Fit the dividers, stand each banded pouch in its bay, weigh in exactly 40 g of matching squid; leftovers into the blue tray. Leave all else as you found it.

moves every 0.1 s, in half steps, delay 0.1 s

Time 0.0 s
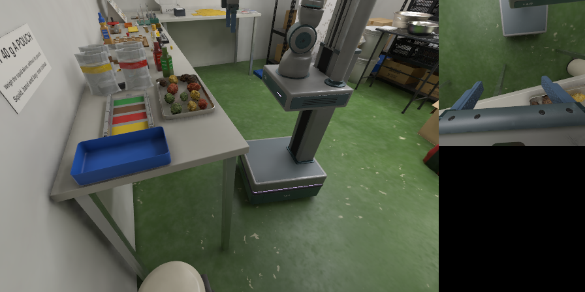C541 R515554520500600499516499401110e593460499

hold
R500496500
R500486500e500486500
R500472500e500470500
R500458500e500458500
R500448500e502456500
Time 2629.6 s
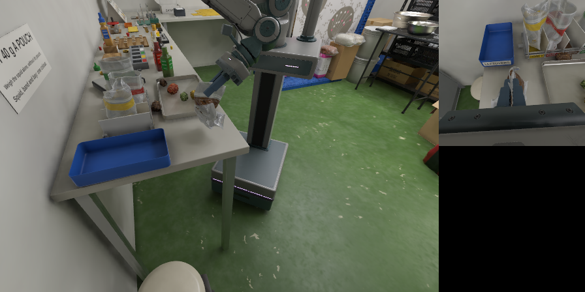C541 R492569386427562472465500594004e473492450

hold
hold
hold
hold
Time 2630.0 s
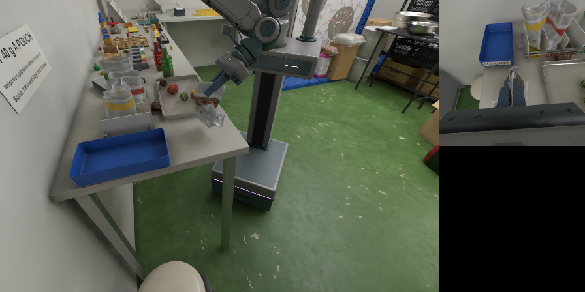C541 R492569386427562472465500594004e473492450

hold
hold
hold
hold
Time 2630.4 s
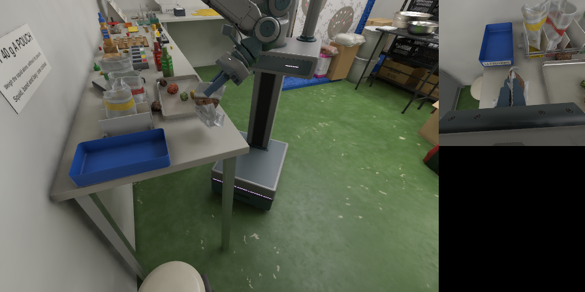C541 R492569386427562472465500594004e473492450

hold
hold
hold
hold
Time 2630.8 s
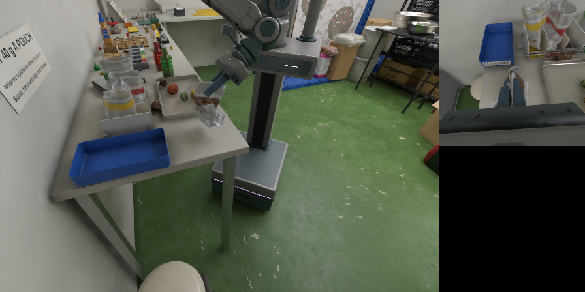C541 R492569386427562472465500594004e473492450

hold
hold
hold
hold
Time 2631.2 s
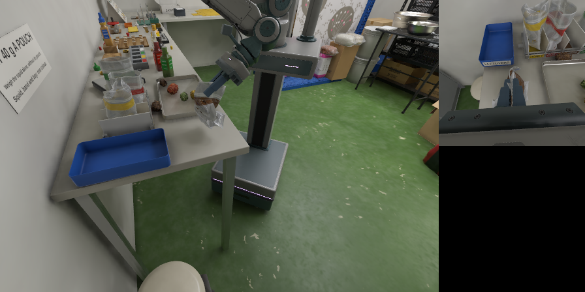C541 R492569386427562472465500594004e473492450

hold
hold
hold
hold
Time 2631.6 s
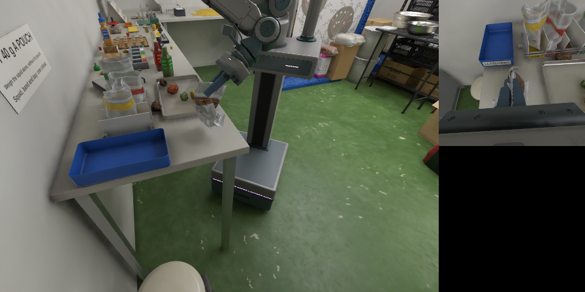C541 R492569386427562472465500594004e473492450

hold
hold
hold
hold
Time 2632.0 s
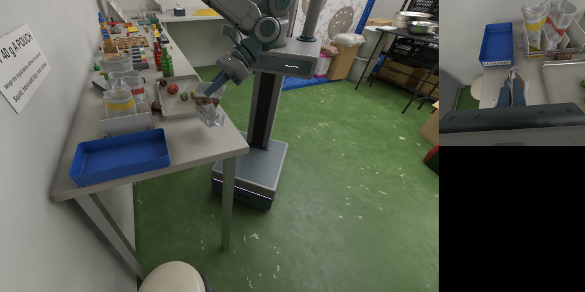C541 R492569386427562472465500594004e473492450

hold
hold
hold
hold
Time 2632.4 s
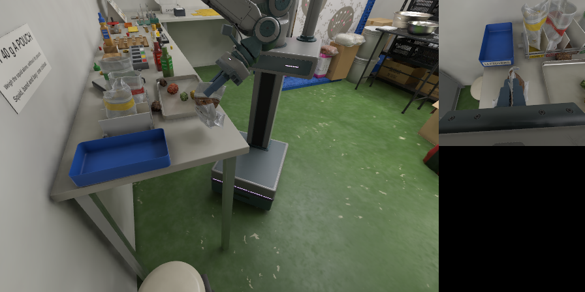C541 R492569386427562472465500594004e473492450

hold
hold
hold
hold
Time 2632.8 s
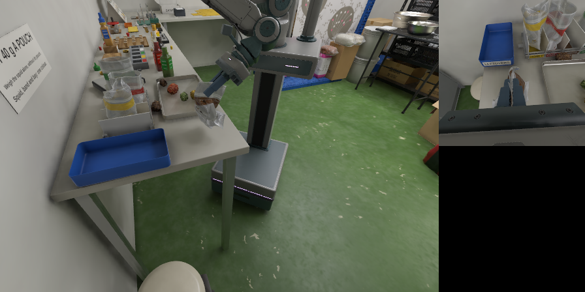C541 R492569386427562472465500594004e473492450

hold
hold
hold
hold
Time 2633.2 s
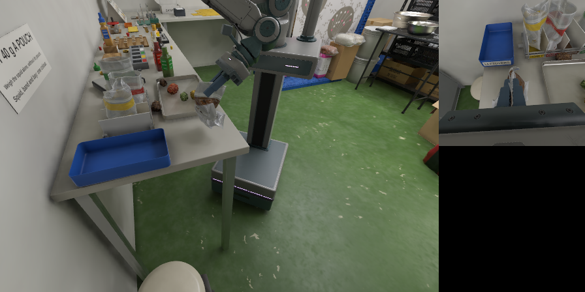C541 R492569386427562472465500594004e473492450

hold
hold
hold
hold
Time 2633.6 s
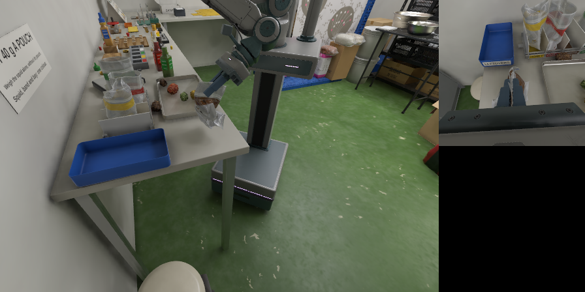C541 R492569386427562472465500594004e473492450

hold
hold
hold
hold
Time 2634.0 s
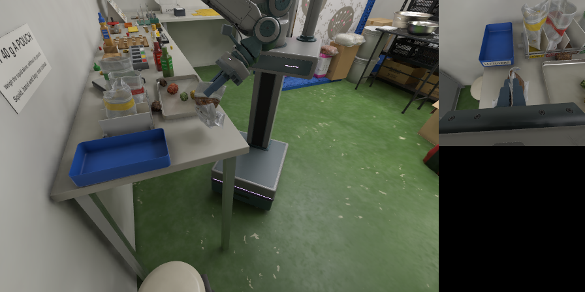C541 R492569386427562472465500594004e473492450

hold
hold
hold
hold
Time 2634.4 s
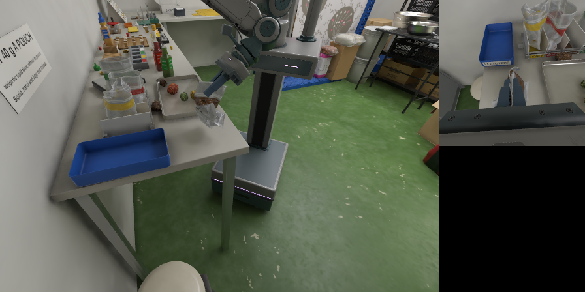C541 R492569386427562472465500594004e473492450

hold
hold
hold
hold
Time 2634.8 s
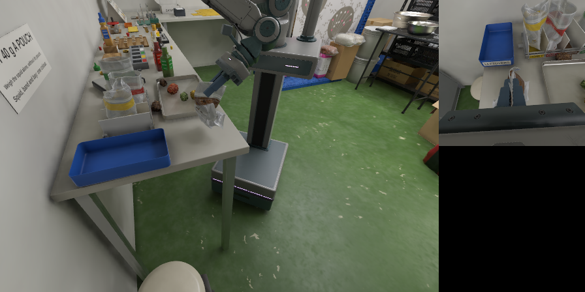C541 R492569386427562472465500594004e473492450

hold
hold
hold
hold
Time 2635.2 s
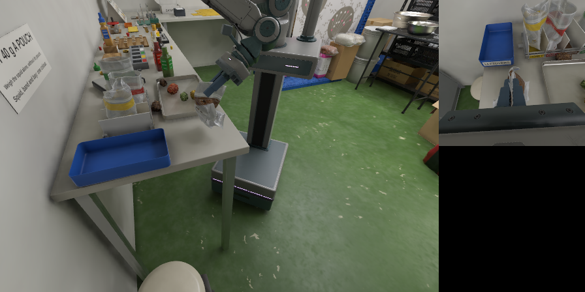C541 R492569386427562472465500594004e473492450

hold
hold
hold
hold
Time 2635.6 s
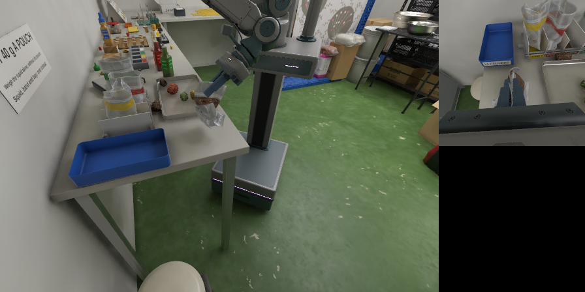C541 R492569386427562472465500594004e473492450

hold
hold
hold
hold
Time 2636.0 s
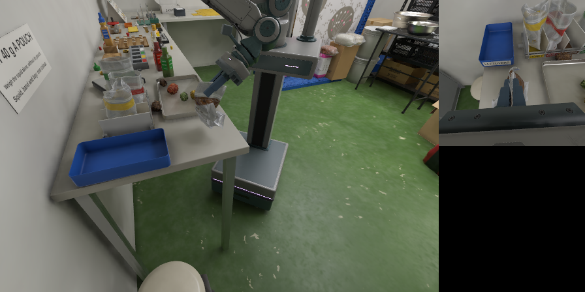C541 R492569386427562472465500594004e473492450

hold
hold
hold
hold
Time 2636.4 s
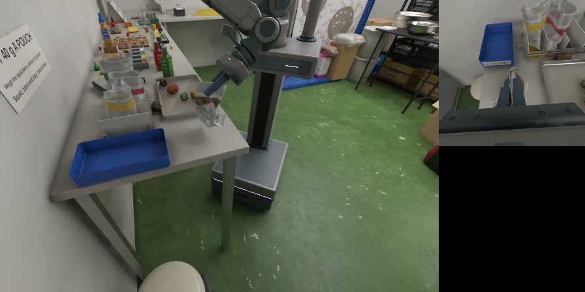C541 R492569386427562472465500594004e473492450

hold
hold
hold
hold
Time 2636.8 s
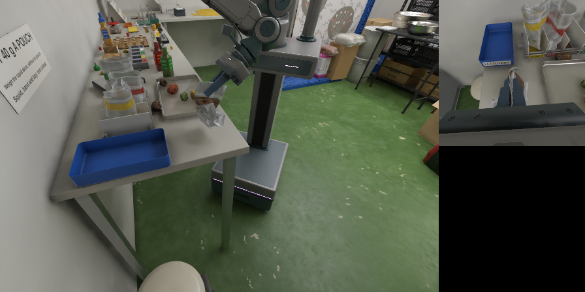C541 R492569386427562472465500594004e473492450

hold
hold
hold
hold
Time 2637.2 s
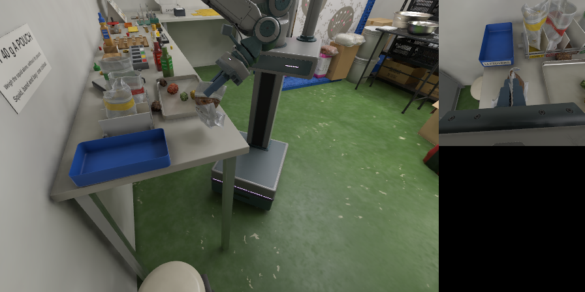C541 R492569386427562472465500594004e473492450

hold
hold
hold
hold
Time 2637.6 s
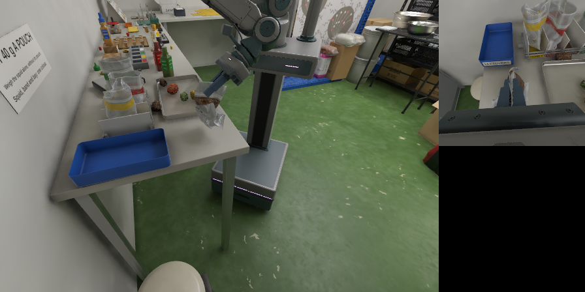C541 R492569386427562472465500594004e473492450

hold
hold
hold
hold
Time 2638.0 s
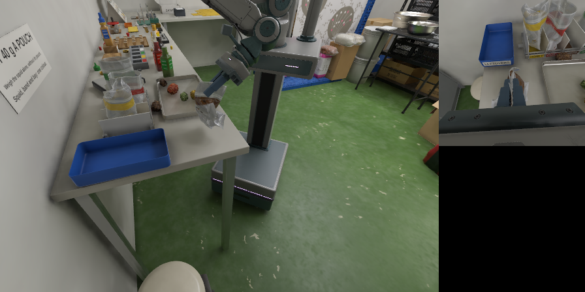C541 R492569386427562472465500594004e473492450

hold
hold
hold
hold
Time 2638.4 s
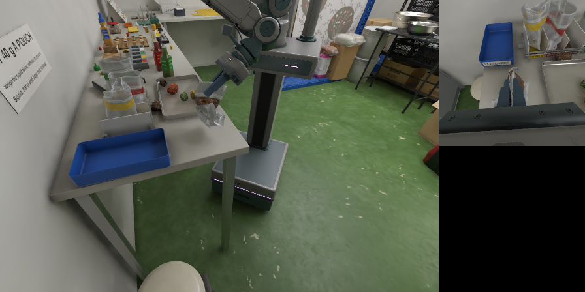C541 R492569386427562472465500594004e473492450

hold
hold
hold
hold
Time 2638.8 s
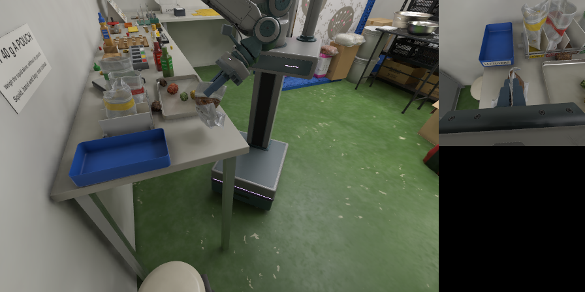C541 R492569386427562472465500594004e473492450

hold
hold
hold
hold
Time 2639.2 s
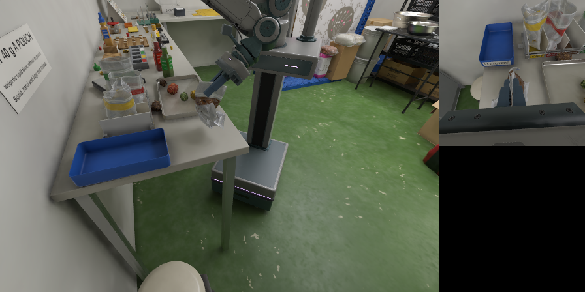C541 R492569386427562472465500594004e473492450

hold
hold
hold
hold
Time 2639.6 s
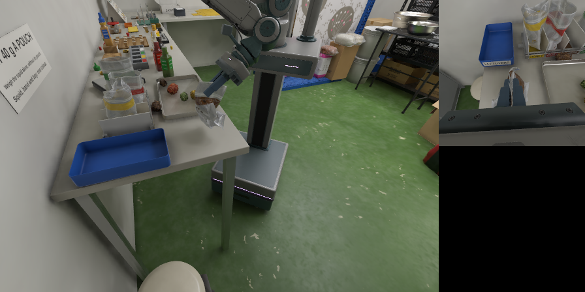C541 R492569386427562473465500594004e473492450

hold
hold
hold
hold
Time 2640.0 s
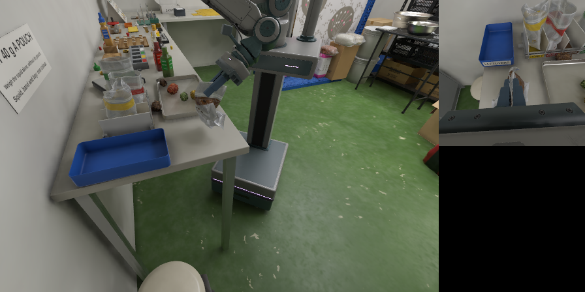C541 R492569386427562472465500594004e473492450

hold
hold
hold
hold
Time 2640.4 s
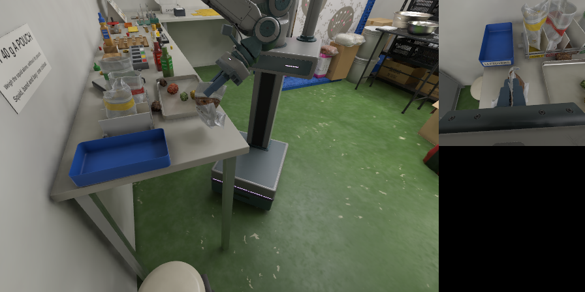C541 R492569386427562472465500594004e473492450

hold
hold
hold
hold
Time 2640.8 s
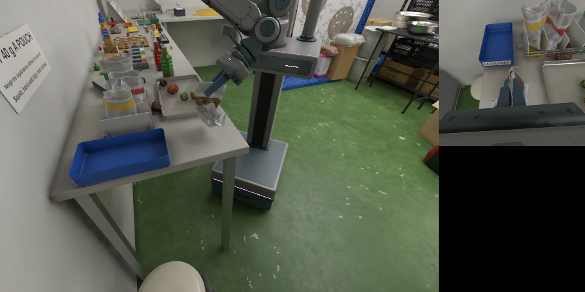C541 R492569386427562473465500594004e473492450

hold
hold
hold
hold
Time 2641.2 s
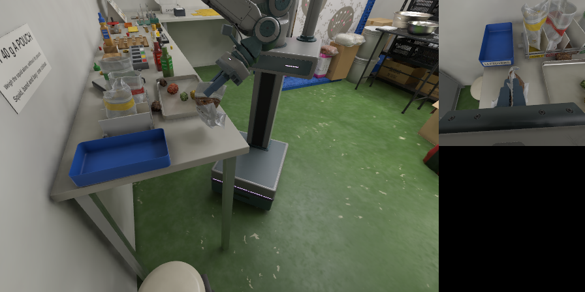C541 R492569386427562473465500594004e473492450

hold
hold
hold
hold
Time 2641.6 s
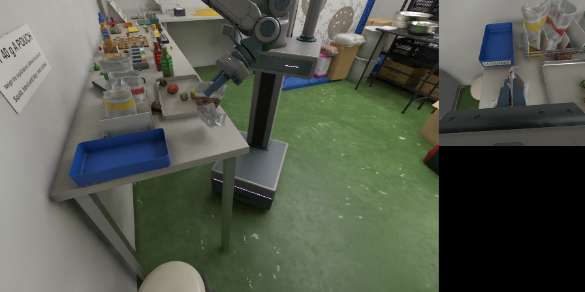C541 R492569386427562472465500594004e473492450

hold
hold
hold
hold
hold
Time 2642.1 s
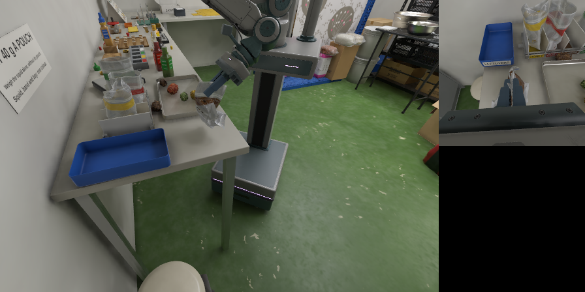C541 R492569386427562472465500594004e473492450

hold
hold
hold
hold
hold
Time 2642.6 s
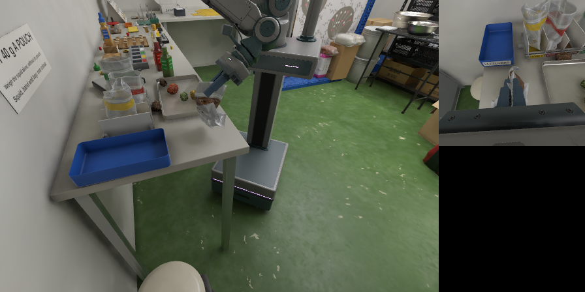C541 R492569386427562472465500594004e473492450

hold
hold
hold
hold
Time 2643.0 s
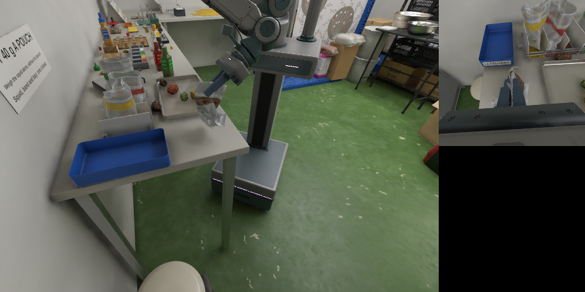C541 R492569386427562472465500594004e473492450

hold
hold
hold
hold
hold
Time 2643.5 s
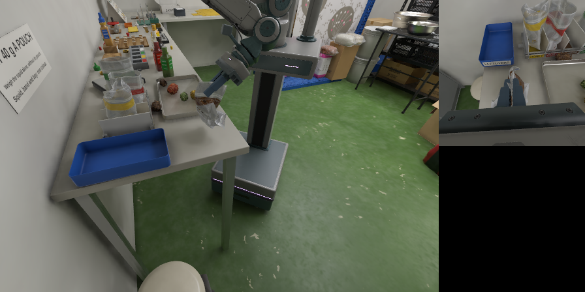C541 R492569386427562472465500594004e473492450

hold
hold
hold
hold
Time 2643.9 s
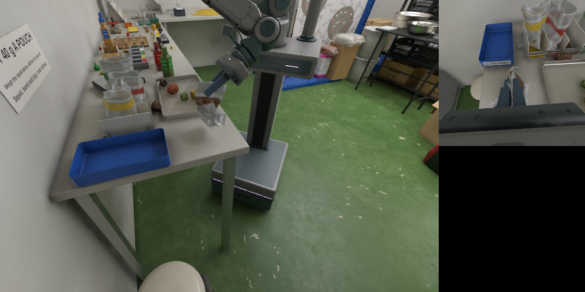C541 R492569386427562472465500594004e473492450

hold
hold
hold
hold
hold
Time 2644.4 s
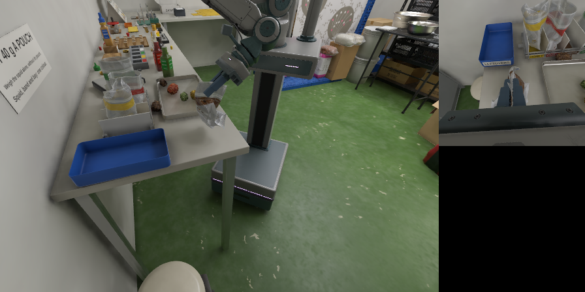C541 R492569386427562472465500594004e473492450

hold
hold
hold
hold
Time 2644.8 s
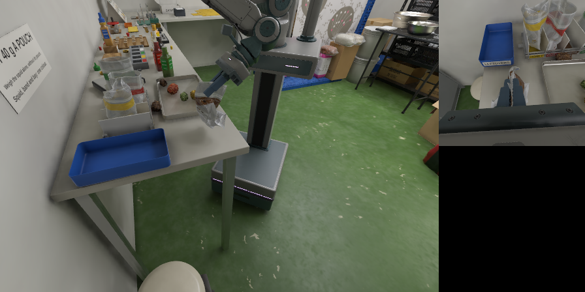C541 R492569386427562472465500594004e473492450

hold
hold
hold
hold
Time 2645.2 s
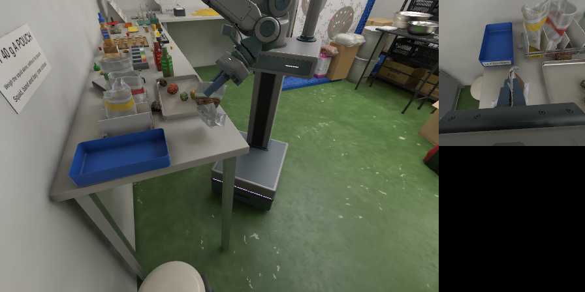C541 R492569386427562473465500594004e473492450

hold
hold
hold
hold
hold
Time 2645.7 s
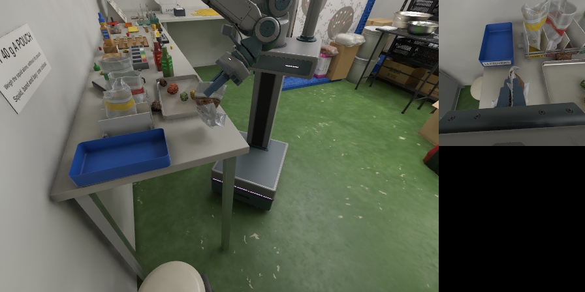C541 R492569386427562472465500594004e473492450

hold
hold
hold
hold
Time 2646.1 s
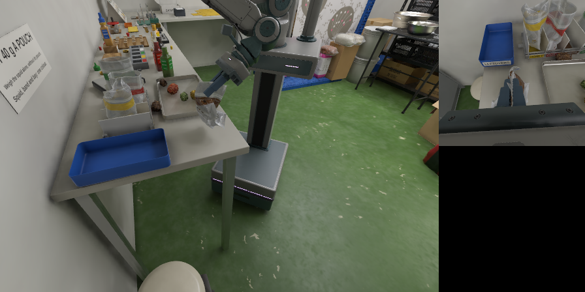C541 R492569386427562472465500594004e473492450

hold
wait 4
R496500499499500502497
R485502494494498513500
R471504485491496524500
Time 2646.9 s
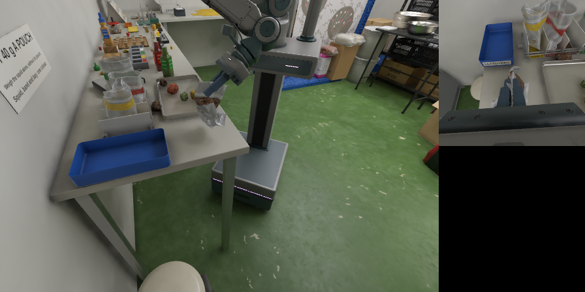C541 R492569386426562472465500594002e473492450

R466504481489494530500
R464506481487494530500
R463520483487494530505
R466534481489494530500
